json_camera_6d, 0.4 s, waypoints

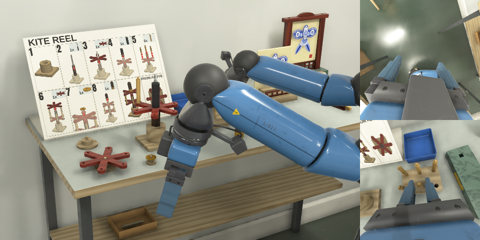R 103 -48 1629, -34 45 83, 87 -18 45, 28. L -16 136 998, -27 86 43, 17 -39 90, 94. Base. Camera 675, 1 -92 -40
{"right": {"position": [0.103, -0.048, 1.629], "rotation": [-0.349, -0.875, 0.335, 0.875, -0.176, 0.452], "gripper": 0.028}, "left": {"position": [-0.016, 0.136, 0.998], "rotation": [-0.948, -0.316, 0.043, 0.172, -0.392, 0.904], "gripper": 0.094}, "base": [0.000, 0.000, 0.000]}

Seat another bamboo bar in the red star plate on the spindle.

{"right": {"position": [0.102, -0.048, 1.629], "rotation": [-0.350, -0.875, 0.335, 0.874, -0.176, 0.452], "gripper": 0.000}, "left": {"position": [-0.016, 0.136, 0.998], "rotation": [-0.948, -0.316, 0.043, 0.172, -0.392, 0.904], "gripper": 0.094}, "base": [0.000, 0.000, 0.000]}
